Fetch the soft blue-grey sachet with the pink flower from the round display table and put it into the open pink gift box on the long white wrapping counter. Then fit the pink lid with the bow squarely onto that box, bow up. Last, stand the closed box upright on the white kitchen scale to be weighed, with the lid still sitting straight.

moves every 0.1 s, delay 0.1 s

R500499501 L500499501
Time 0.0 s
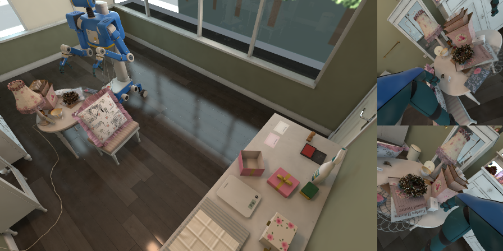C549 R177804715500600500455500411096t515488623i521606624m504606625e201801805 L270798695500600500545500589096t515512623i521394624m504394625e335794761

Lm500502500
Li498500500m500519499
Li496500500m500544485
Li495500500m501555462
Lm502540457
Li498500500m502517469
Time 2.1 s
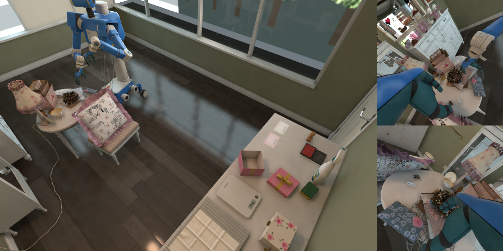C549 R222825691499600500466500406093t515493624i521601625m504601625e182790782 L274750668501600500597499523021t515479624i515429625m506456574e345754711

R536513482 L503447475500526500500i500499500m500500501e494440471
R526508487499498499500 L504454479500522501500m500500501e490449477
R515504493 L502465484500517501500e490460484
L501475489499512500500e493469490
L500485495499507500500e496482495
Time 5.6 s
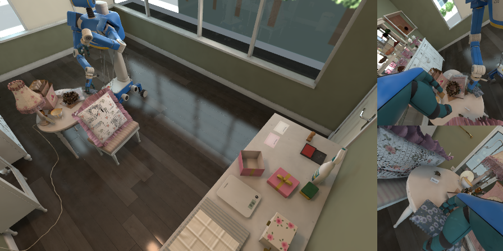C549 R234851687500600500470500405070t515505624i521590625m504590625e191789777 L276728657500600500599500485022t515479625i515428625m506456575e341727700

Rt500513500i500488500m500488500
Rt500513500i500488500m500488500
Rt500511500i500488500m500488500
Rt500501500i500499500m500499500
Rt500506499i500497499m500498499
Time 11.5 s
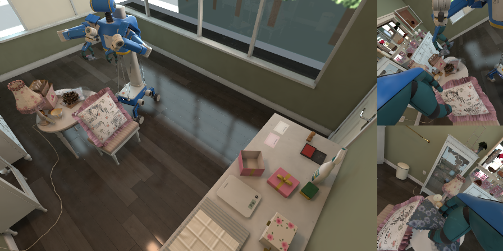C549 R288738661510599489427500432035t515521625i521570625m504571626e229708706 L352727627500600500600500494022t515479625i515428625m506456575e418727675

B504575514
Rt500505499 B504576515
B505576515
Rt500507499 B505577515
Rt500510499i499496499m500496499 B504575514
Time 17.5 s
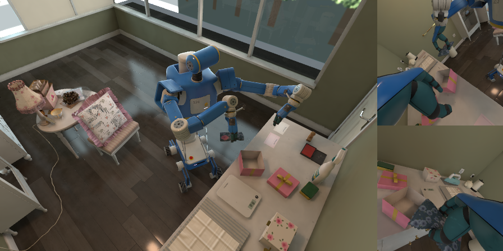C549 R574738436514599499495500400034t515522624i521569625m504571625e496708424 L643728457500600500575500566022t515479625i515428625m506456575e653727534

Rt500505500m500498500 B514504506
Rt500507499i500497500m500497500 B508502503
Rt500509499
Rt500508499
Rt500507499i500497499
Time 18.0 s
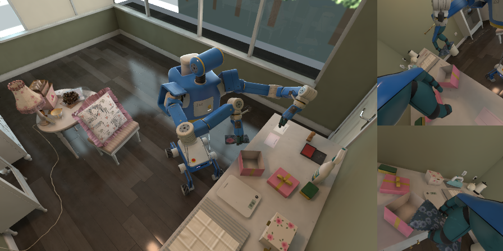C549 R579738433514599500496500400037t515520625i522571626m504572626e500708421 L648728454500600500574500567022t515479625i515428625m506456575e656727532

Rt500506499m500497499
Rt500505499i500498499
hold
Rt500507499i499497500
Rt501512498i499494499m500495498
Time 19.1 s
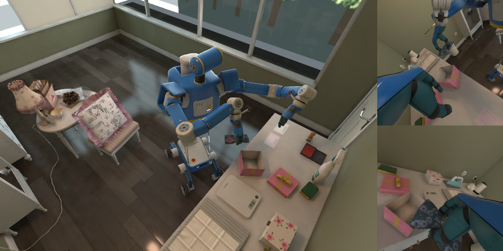C549 R578738433515599500496500400031t515523624i521568625m504570625e500708421 L647728454500600500574500567022t515479625i515428625m506456575e656727532

R510503494500500494500t500504500i500499500m500498500e497493500 L498503486499500499500
R518506487499501490500t500504500i500499500e495488500 L498507473498500498500
R526509482499501486500t500504500e496492500 L499510463497501497500
R531510480499501483500 L499512455497501497500
R533511479499501482500i500498500 L498514452496500497500
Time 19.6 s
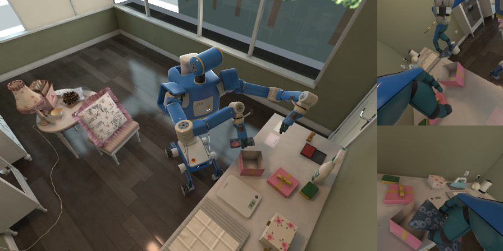C549 R590742426532595498495500400038t515519625i521571626m504572626e498705421 L648732440503600497575500566022t515479625i515428625m506456575e653728521

R533511479499501481500t500506499m500497499 L498515450496500497500
R530510481499500482500 L498514451496500496500
R524508486499500486500t500506499e505526500 L498513451496501496500
R516505490499500490500e504521500 L498513450496501496500
R508502495t500507499e503511500 L499514450496500497500
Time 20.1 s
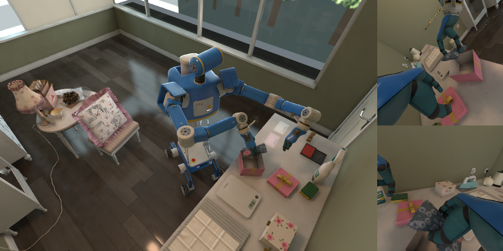C549 R605746417555583497495500400039t515518625i521572626m504572626e500716420 L648740414508599491576500565022t515479625i515428625m506456575e645727502

R502500498500500497500t500509499i500496499e501504500 L498514450495500497500
Rt501511498i500495499m500496499e501501500 L498513453495500496500
Ri500494499 L498512457496500496500
Ri500495499 L499509467497500497500
Rt500509499 L499505477
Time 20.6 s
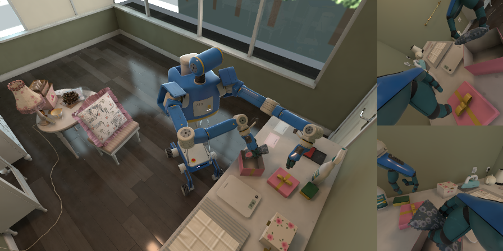C549 R606747417557582497495500400036t515520625i521570626m504572626e500717420 L648747391512598486576500565022t515479625i515428625m506456575e631719483

L499502489498500498500
hold
Rt500507499i500497499
Rt500506499i500498500
Rt500505499m500497499 L499499501500500500500
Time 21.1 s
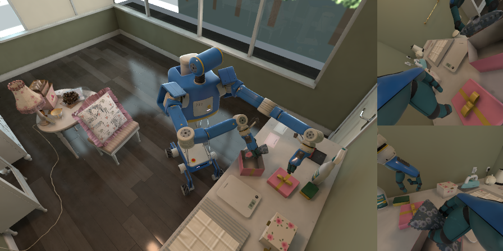C549 R606747417557582497495500400036t515520625i521570625m504572626e500717420 L648748387514598484576500565022t515479625i515428625m506456575e627716480

L498498501
hold
Rt500507499
Rt500509499i500495499m500496499
Rt500510499 L498498503
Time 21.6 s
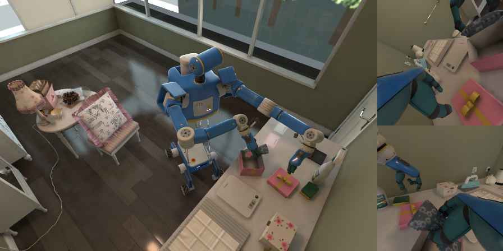C549 R606747417557582497495500400038t515519625i521571626m504572626e500717420 L648748387513598484576500565022t515479625i515428625m506456575e627716479

L497498503
hold
Rt500507499i500497499
Rt500506499m500497499
Rt500505499 L498499502
R499502500i500498500 L498502502
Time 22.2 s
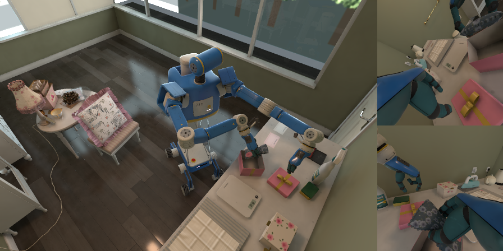C549 R606747417557582497495500400036t515520625i521571625m504572626e500717420 L648748388513598484576500565022t515479625i515428625m506456575e628716480

R499511501t500508499i500496500 L498509502
R499522501499501500500t501512498i500494499m500495499 L499518502
R499532501 L499525502
R499536501t501510498i500495499e500518501 L499529502
R499534501t500508499i500497500m500497500 L498531502
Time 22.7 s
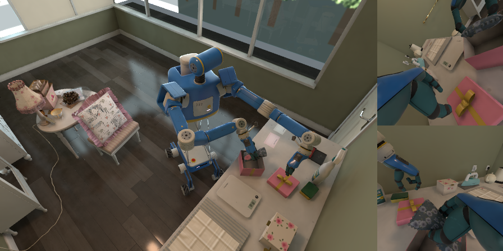C549 R606759417557582496494500400034t515521624i521569625m504571625e500724421 L648759388514598485576500565022t515479625i515428625m506456575e629723482

R498530501t500507499 L498528502
R497528501t500506499i500498499 L498523502
R497526500500500501500t500505499i500498499 L498515502
R498521500501500505500m500497499e506506503 L498506501
R500517501501500509500e512499504
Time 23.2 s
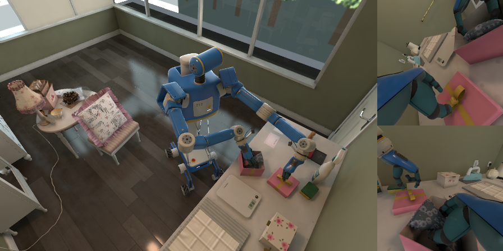C549 R606774417555584497494500400037t515519625i521571625m504572626e500731422 L648770388514598484576500565022t515479625i515428625m506456575e629730483

R501514501500500511500t500509499i500495500m500496499
R501512500500500509500t501512498i500494499m500495498
R500506500500500505500i500493499 L498498502
Rt500510499i500495499
Rt500508499i500497499
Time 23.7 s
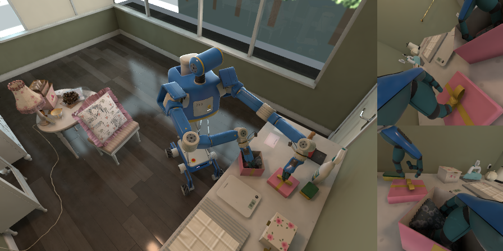C549 R606780417544590497494499400033t515522625i521569625m504571625e505731423 L648769388513598484576500565022t515479625i515428625m506456575e629730483

Rt500506499m500497499
R499498501t500505499i500498500
Ri500498500m500498500
Rm500497500
Rt500507499 L498498501
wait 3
Rt500506500i500498500m500498499
Rt500499500i500504500m500504499
Rt500491500i500513500m500512500
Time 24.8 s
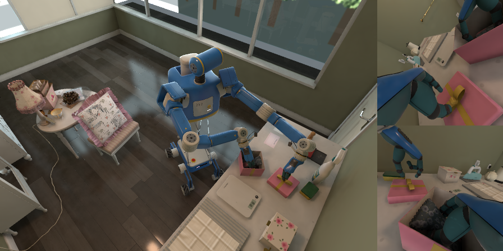C549 R606779417544590497494499400038t515519625i521571626m504572626e505731423 L648769388513598484576500565022t515479625i515428625m506456575e629729483

Rt500488499i500515499m500514499
Rt500490499i500512499m500511499
Rt500493499
Ri500502500m500502500
Ri500499500m500499500
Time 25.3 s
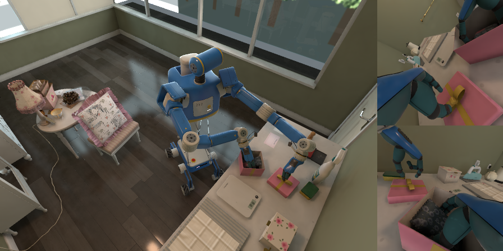C549 R606780417544590497494500400069t515505624i522589625m504589625e505731423 L648769388513598484576500565022t515479625i515428625m506456575e629729483

R498495501 L498501501
R496488501t500501500 L498508501
R494479501 L498514501
R491471501501500500500 L499516501
R490465501t500502500e492482495 L499514501
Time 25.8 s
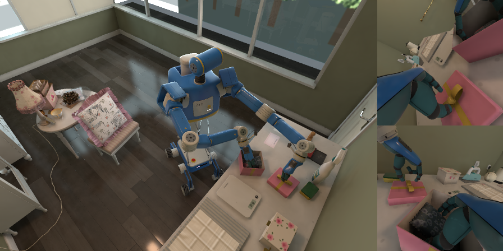C549 R605774417544590497494500400068t515505624i521587625m504588625e504728422 L648774388513598484576500565022t515479625i515428625m506456575e628731482

R487462501500500498500e488481494 L498512502
R483462501499500496500t500498500i500503500m500503500e482484493 L497510502t500494500i500504500
R475466502500501494500e474490492
R467473501500501492500e464494491 Lt500494500i500504500
R457484501499502491500e454499491 Lt500495500i500504500
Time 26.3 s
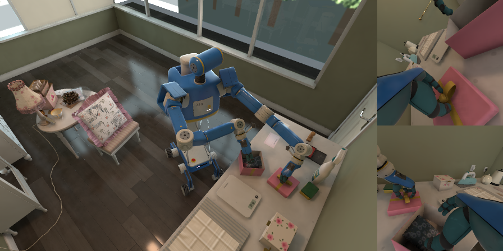C549 R597756418550587497493500400071t515504624i522590625m504590625e492720418 L648779388513598484576500565015t515474625i516431625m506456575e628733482

R450494501499503491500 Lt500495500i500504500
R450499501499503491500 Lt500496500i500504500
R456506501500503491500 Lt500496500i500505500
R467517501500502492500 Lt500495500i500505500
R478528501500501493500e472521506 L499499502t500495500i500505500
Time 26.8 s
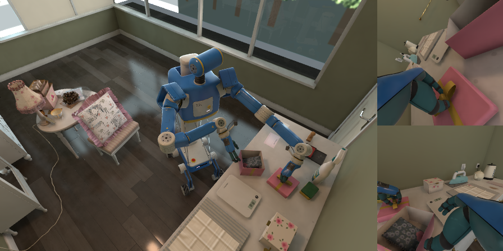C549 R574756418563577493489500401072t515503624i522590625m504590625e467726417 L648779388514598484576500565006t515468625i516437625m506456575e628734482

R490537501499500494500e482524506 Lt500499500i500502500
R496538501499500495500 Lt500496498i500504498m500500499
R499531501499500497500 Lt500492497i501508497m500500497
R500518501500500498500 Lt501489496i502510496
R500508501 Lt501490497m500500497
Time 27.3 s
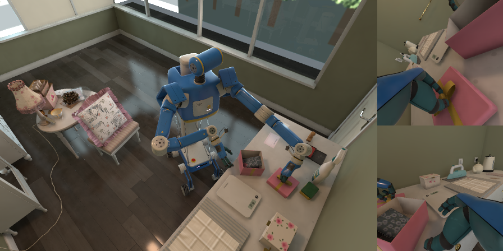C549 R570772417569571492488500401072t515503624i521590625m504590625e461737420 L648779388514598484576500565003t515466624i516439625m506456573e628733482

Lm500500497
Lm500500497
Lm500500497
hold
L499491501m500500497
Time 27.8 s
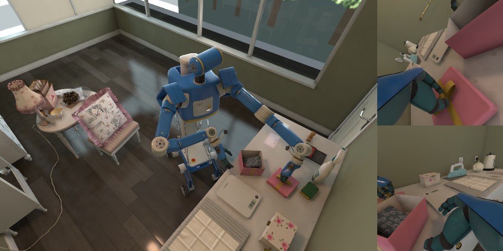C549 R570773418570571492489501401072t515503624i521590625m504590625e461738420 L648779388514598484576500565003t515466624i516439625m506456568e628733482

L499482501
L499468502i501509498m500500497
L498458502
L499450502m500500497
L498450502
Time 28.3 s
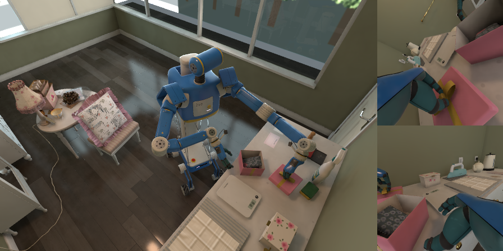C549 R571773418570571492488500401072t515503624i521590625m504590625e461738420 L648764388514598484576500565003t515466624i516439625m506456564e629726482

L495455504500498501500
L490463507501496501500e509491508
Re500499500 L484476512501491500500e520509518
L476489516502487500500e521521525
L471496518502485501500e519521525
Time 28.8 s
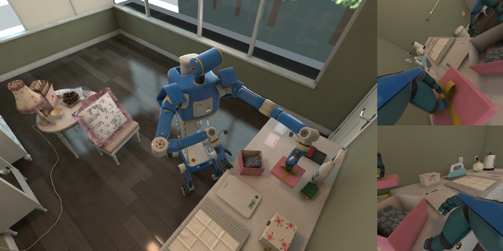C549 R570773417570571492489500401072t515503624i521590625m504590625e461737420 L642748391515598487568499573003t515466624i516439625m507456563e635726488

L469500519502485502500e515519522
L469498518501485502500
L468499518502484501500
L469499518502484501500
L469499519502484501500
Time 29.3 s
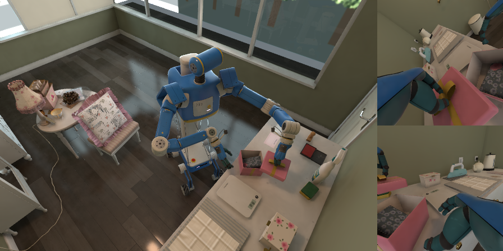C549 R571773418570571492489501401072t515503624i521590625m504590625e461737420 L627749401516599495545497589003t515466624i516439625m507456563e642733498

L470498518502485501500
L469498518503485501500
L469499518503484502500
L470499518502484501500
L472499517502486501500
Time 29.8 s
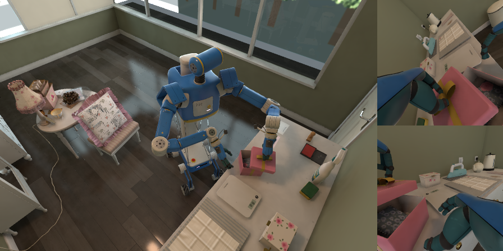C549 R570773418570571492489501401072t515503624i521590625m504590625e461737420 L612749410515599503519494598003t515466624i516439625m507456563e642735499

L475498515502487501500
L483501510501491501500
L490505505501496500500
L496505503501499500500
L499502502
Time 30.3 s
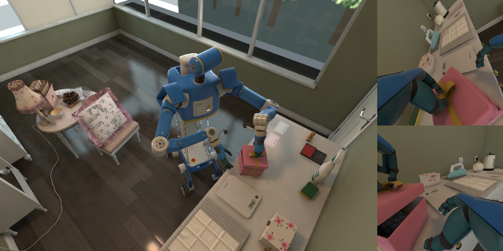C549 R570773418570571492489501401072t515503624i521590625m504590625e461737420 L604751414513599507506493600003t515466624i516439625m507456563e641736498

hold
hold
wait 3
L501498500
hold
hold
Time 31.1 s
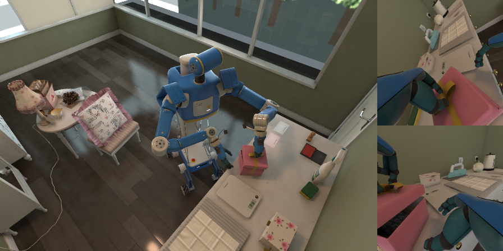C549 R570773418570571492489501401072t515503624i521590625m504590625e461737420 L604751414513599507506492600003t515466624i516439625m507456563e641736498

hold
L499500501498499500500
L499502502497498500500
L499504502497498500500
L500505501
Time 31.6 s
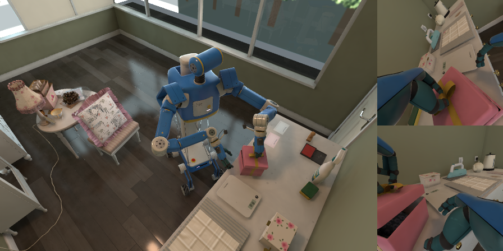C549 R570773418570571492489501401072t515503624i521590625m504590625e461737420 L604752414513599504505495600003t515466624i516439625m507456563e642737499

L499506502
L497504503
L496502504
L496501505
L496502505498500498500
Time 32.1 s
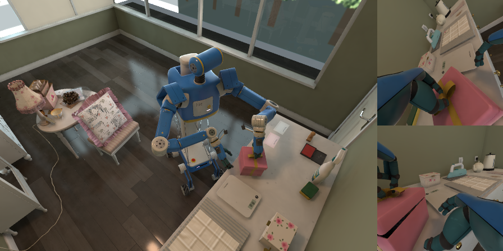C549 R570773418570571492489501401072t515503624i521590625m504590625e461737420 L603754415513599504504496600003t515466624i516439625m507456563e642739500

L497503504497500497500
L497503504496500496500
L497502503496500497500
L497502502496500497500
L499502502497500497500
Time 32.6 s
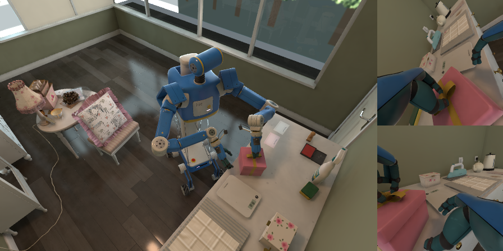C549 R570773418570571492489501401072t515503624i521590625m504590625e461737420 L602756416518598498504501600003t515466624i516439625m507456563e643740502

hold
Lt502491498i501510497m500499500
hold
hold
L499503501
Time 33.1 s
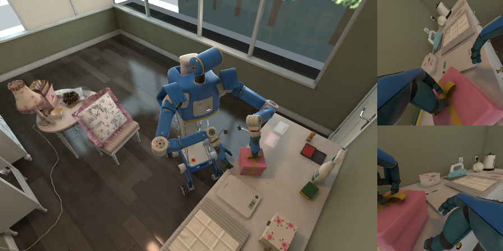C549 R570773418570571492488501401072t515503624i521590625m504590625e461737420 L602757416520598496504503600003t516466624i516440625m507455563e643741503

L499507501
L499509501
L500507500
L499505500
L499503501
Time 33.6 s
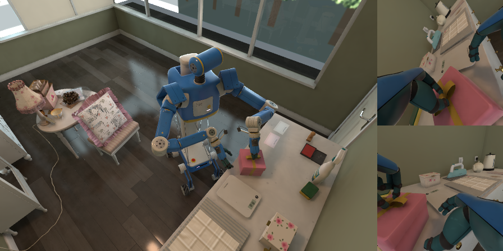C549 R570773418570571492489501401072t515503624i521590625m504590625e461737420 L602761416520598496504503600004t516466625i516440625m507455563e643743504

L499501501
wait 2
L500500501t501495499i501505499
Lt501500500i500501500
Lt500502500i500498500
Lt500504500i500496500
Lt500507500i500494500m500500502
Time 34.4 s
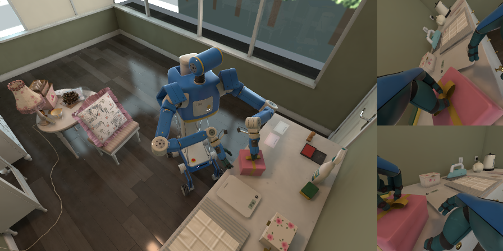C549 R570773418570571492488501401072t515503624i521590625m504590625e461737420 L602762416520598496504503600006t516467625i516438626m507455563e643743504

Lm500500504
Lt500505500i500499500m500501504
Lm500501507
L499494501t500512500i500491500m500500504
L499485501t500522500i500478500m500499504
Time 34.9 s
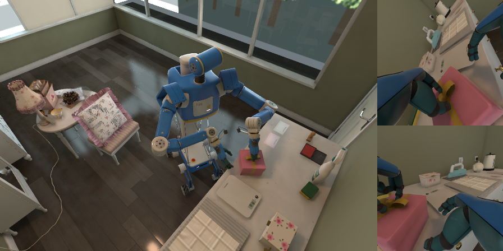C549 R570773418570571492489501401072t515503624i521590625m504590625e461737420 L602762416520598496504503600014t515474625i516433626m507456569e643743504

L503479501500500502500t500521500i500478500m500500502
L509478500500500505500m500501504
L521483500501500511500
L536491499502500520500
L548497499502501526500
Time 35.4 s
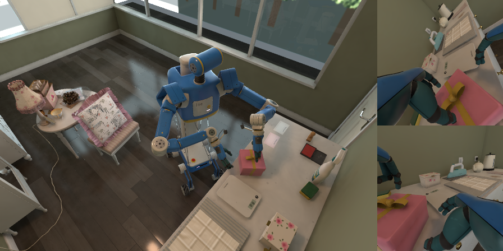C549 R570773418570571492489501401072t515503624i521590625m504590625e461737420 L608753416509600497504502600049t515497625i516410626m507457574e645741507

L552500499502501528500
L550503499502500528500
L543509499502500527500
R501500500500500501500 L527521499501500523500
R506504501500500505500 L510534500501500516500
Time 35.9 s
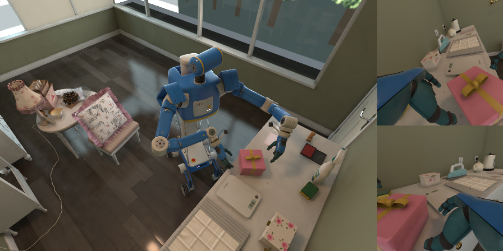C549 R571773418570571492488500401072t515503624i521590625m504590625e462737420 L630756415462592501504501600049t515497625i516410626m507457574e646747514

R511507501500500508500 L497543501501500511500
R514508502501500510500 L491544501501500508500
R513507501501500509500 L490538501500500507500
R511506501501500508500 L492526500500500505500
R508505501500500506500 L495515501
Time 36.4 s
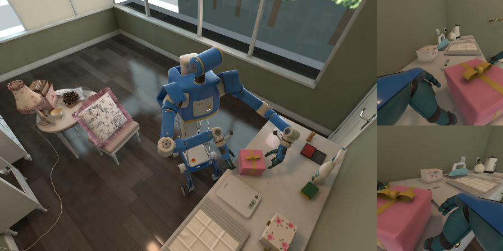C549 R576778418559580493488500401072t515503624i521590625m504590625e473737419 L628776415445584502504500600049t515497625i516410626m507457574e642759517

hold
R500499501500500501500 L498500501500500500500
hold
hold
hold
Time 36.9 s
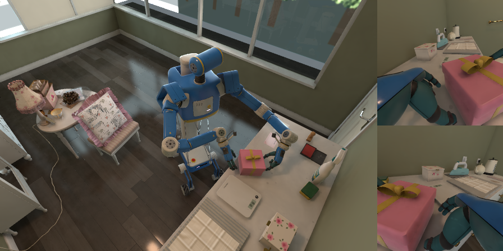C549 R578779418555583493488500401072t515503624i521590625m504590625e476737419 L627779415444583502505500600049t515497625i516410626m507457574e641760517

R505499500e506496499 L493497500
R511498500 L486496501
R513498500 L483497501
R511498500 L485498501
R509498500 L487498501
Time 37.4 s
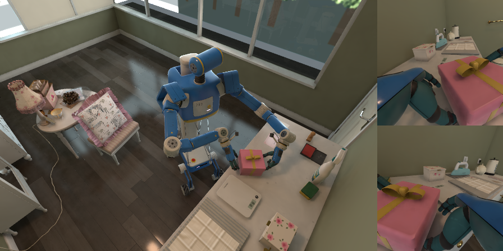C549 R582779418555583493488500401072t515503624i521590625m504590625e480736419 L623778415444583502505500600049t515497625i516410626m507457574e641761517

R508498500 L489498501
R507498500t502500501 L490499501t502497500i501501500
R505498501t504500501i502500501 L492498501t503493501i502506501m500500498
R504492501t506500501 L493493501t504489501i503511501m500500497
R503485501t507500501 L493485500m500500497
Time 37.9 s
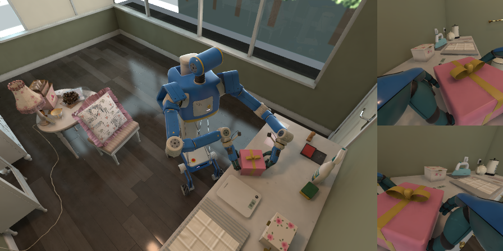C549 R584779417555583493488500401072t510504624i519590625m504590625e482736419 L621778416445583502504500600048t511495624i512409625m507457573e641761518

R503475501t509500501 L493476500m500500497
R502471501e501485497 L492472501t505494500m500500497
R500473496500497499500t511500500i504500500e496484497 L490474499500500501500t505498500i503506500m500500497
R498479490500495499500t506501500i503499500m500499500e488487497 L488480496500497501500t505501500i503503500m500500497
R494487481500491498500t504506500i502496500m500497500e477491498 L484488492500494501500t505504500i503501500m500500497
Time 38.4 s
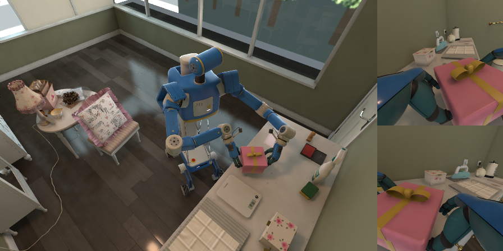C549 R584768416555584494490500401072t511503624i519590625m504590625e480729418 L620767415445583501502500600038t510488625i512414625m507457569e643756516

R490493475500488498500t504509500i502494500 L480494489500491501500t505504500i503500500m500499498
R488496470500487498500t504507501i502495501 L477498487500489501500t505505500i503499500m500500501
R488497470500486499500t504503501i503497501m500501500 L477498487500488501500i503498500m500500503e497502495
R489497469500485499500t504500500i503499500 L477498486499488501500t505504500m500500503
R490497470500485499500t505498500i503499500 L477498486499488501500i503498501m500500503
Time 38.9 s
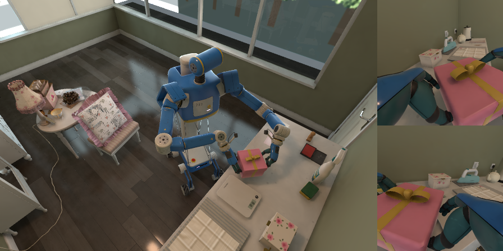C549 R578766402555584505509500400065t510509624i518589625m504588625e464726418 L614765409446583491482500598042t510492624i512413625m507456568e642757514

R490497471500485498500t505497500 L476498485499487501500
R491497472500486498500i503500500m500501500 L476498485500487501500m500500502
R491498472500486499500e489492502 L476498485500488500500t505503500m500500502
R492498472500485499500t504497500e494491501 L476498485499488500500
R492497473500485498500e498492500 L476498485499488501500
